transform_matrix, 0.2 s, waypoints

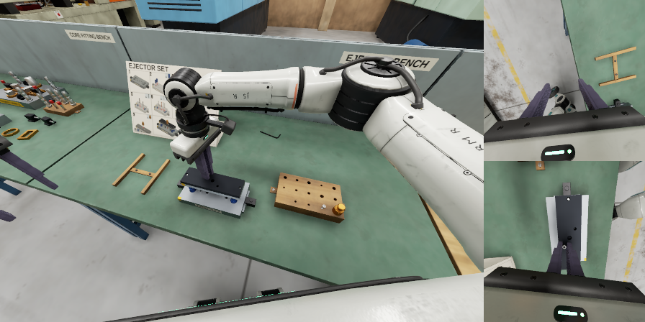R 458 61 98, 0 0 -100, -83 56 0, 11. L 376 441 171, 0 0 -100, 87 -50 0, 72. Base. Head -7 49. Camera 148 -9 496, 65 -8 -75, -12 -99 0
right matrix: -0.560 -0.829 -0.001 0.458 -0.829 0.560 0.004 0.061 -0.003 0.003 -1.000 0.098; gripper: 0.011
left matrix: 0.499 0.867 0.003 0.376 0.867 -0.499 0.001 0.441 0.002 0.002 -1.000 0.171; gripper: 0.072
base: 0.000 0.000 0.000
head: -0.119 0.851

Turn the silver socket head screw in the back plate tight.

right matrix: -0.562 -0.827 -0.001 0.459 -0.827 0.562 0.004 0.061 -0.003 0.003 -1.000 0.098; gripper: 0.000
left matrix: 0.499 0.866 0.003 0.376 0.866 -0.499 0.001 0.441 0.002 0.002 -1.000 0.171
